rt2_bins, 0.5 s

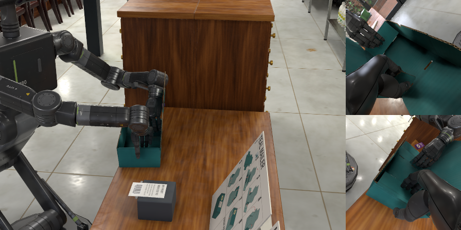R 514 94 69, -3 4 -100, -53 84 5, 53, tips 15 14 125, 21 81 126, 4 84 125, -13 79 121, -28 81 109. L 422 302 35, 8 1 -100, -27 96 -1, 0, tips 19 -40 123, 22 -54 127, 4 -48 122, -12 -44 120, -29 -50 110. Base. Camera 1431 -1105 929, -48 76 -43, 84 53 0

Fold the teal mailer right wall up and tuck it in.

0 124 131 120 124 126 128 176 128 132 128 128 125 128 128 126 128 128 126 128 128 125 128 128 128 128 128 128 128 255 128 128 128 128 128 128 128 129 127 128 128 128 128 128 128 128 128 128
